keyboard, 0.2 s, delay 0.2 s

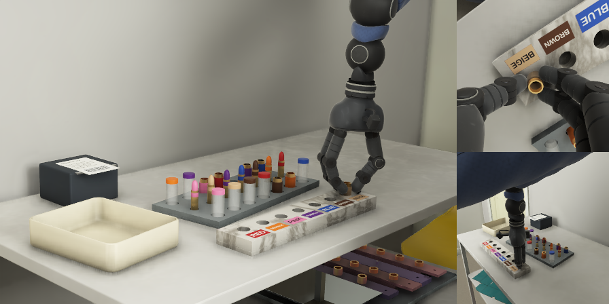R 254 420 1493, -7 100 -2, -98 -7 -20, 13, tips 0 -18 177, 15 17 178, -15 17 178. Camera 472, 1 24 97, 100 -2 0

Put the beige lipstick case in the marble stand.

> a2 s1 z12 thumb 0 -5 0 index 0 4 0 middle 0 4 0
